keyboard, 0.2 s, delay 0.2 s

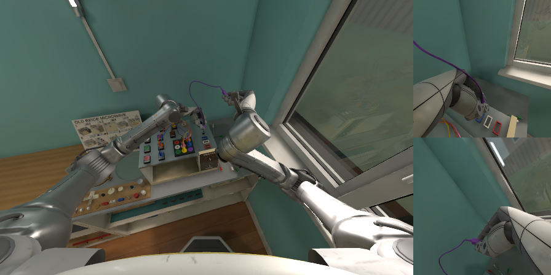R 81 286 457, -53 32 79, 81 -8 58, 0, tips 16 38 135, 17 61 135, 7 48 68, -11 47 60. L -19 513 528, 45 86 -22, -46 1 -89, 0, tips 17 -41 134, 18 -63 135, 7 -48 68, -11 -47 60. Base. Head 0 49. Camera 1636, 0 75 66, 100 0 0

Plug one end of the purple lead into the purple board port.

R> a6 f37 s24 e2 j2 x1 L> a20 f4 s17 e1 thumb 1 0 0
